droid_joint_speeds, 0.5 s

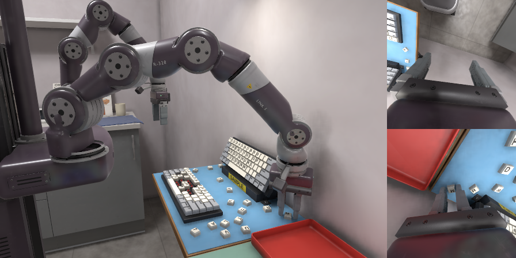R joints 30 54 13 69 14 41 -79, 527 -413 21, 13 11 -99, -62 79 0, 24. L joints -2 5 20 113 0 42 2, 382 177 177, 0 0 -100, 0 100 0, 94. Torso joints 692. Base. Camera 67 -816 369, 42 88 -22, 90 -44 -2

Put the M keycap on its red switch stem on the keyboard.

[0.00, 0.02, 0.00, -0.01, 0.00, 0.01, 0.00, 0.87, 0.00, 0.00, 0.00, 0.00, 0.00, 0.00, 0.00, 0.00, 0.000, 0.000, 0.000, 0.000]
